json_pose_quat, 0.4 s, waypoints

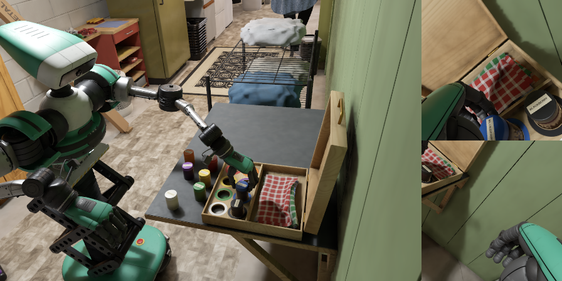R 426 -374 200, 14 2 -99, 99 9 14, 35, tips 15 22 124, 21 71 125, 4 72 125, -13 72 122, -27 73 109. L 689 5 79, 3 1 -100, -100 5 -3, 37, tips 15 -16 124, 21 -68 125, 4 -67 125, -12 -63 121, -28 -65 109. Base. Camera 881 -825 837, -28 79 -55, 96 28 -8
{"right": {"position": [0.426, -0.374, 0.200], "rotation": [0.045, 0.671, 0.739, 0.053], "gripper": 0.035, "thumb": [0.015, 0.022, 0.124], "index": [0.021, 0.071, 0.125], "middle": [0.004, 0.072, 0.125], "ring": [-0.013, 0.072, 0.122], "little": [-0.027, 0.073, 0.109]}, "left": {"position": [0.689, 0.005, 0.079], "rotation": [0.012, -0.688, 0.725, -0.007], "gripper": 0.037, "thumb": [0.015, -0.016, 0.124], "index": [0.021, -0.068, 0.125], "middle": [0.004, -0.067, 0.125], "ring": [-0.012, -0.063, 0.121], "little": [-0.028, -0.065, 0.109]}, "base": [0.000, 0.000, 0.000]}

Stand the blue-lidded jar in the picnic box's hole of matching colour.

{"right": {"position": [0.426, -0.373, 0.201], "rotation": [0.049, 0.671, 0.737, 0.056], "index": [0.021, 0.072, 0.125], "ring": [-0.012, 0.071, 0.122]}, "left": {"position": [0.689, 0.004, 0.072], "rotation": [0.013, -0.688, 0.725, -0.007], "gripper": 0.023, "thumb": [0.015, -0.030, 0.122], "index": [0.020, -0.060, 0.124], "middle": [0.004, -0.063, 0.124]}}
